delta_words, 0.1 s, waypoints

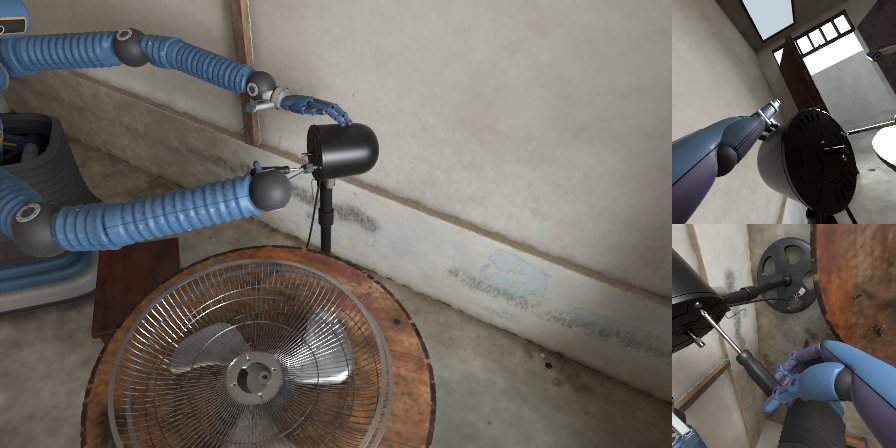R -158 768 890, -34 10 94, 2 100 -10, 21, tips 14 25 144, 24 61 143, 6 61 143, -10 46 136. L -11 783 1049, 49 66 -57, -72 67 15, 6, tips 62 -120 84, 25 -136 132, 6 -145 136, -12 -135 131. Camera 1616, 3 73 68, 100 -5 0

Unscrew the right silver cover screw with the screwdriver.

R right 1 close 14t505529498i497481492m499489495r500500501 L down 6 near 1 tipleft 1 close 1t500499500i500501501m499501502r498508503
